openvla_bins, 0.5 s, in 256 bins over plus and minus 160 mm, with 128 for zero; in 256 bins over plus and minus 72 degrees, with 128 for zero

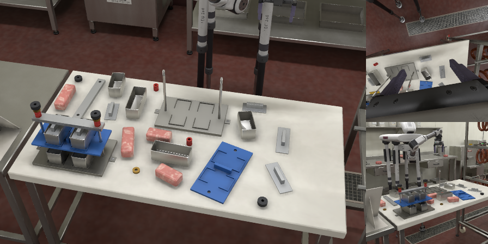R 358 -406 1800, 1 72 69, 98 11 -13, 110. Base. Camera 2140, -1 -72 -69

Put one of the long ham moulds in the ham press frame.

128 128 128 128 128 128 255 216 145 124
